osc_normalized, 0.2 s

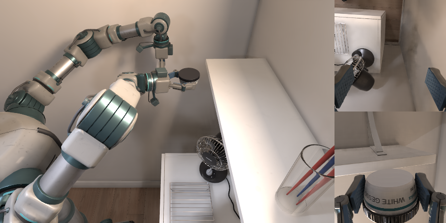R 601 52 1423, 98 -12 -14, 12 99 0, 68. L 583 268 1334, 0 0 -100, 38 92 0, 96. Base. Camera 274 -533 1888, 28 68 -68, 92 -39 -2

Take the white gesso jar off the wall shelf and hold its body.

[-0.085, 0.012, -0.269, -0.003, -0.004, 0.092, -0.23, -0.011, -0.143, 0.039, 0.017, 0.003, -0.052, -1.00, 0.000, 0.000, 0.000]
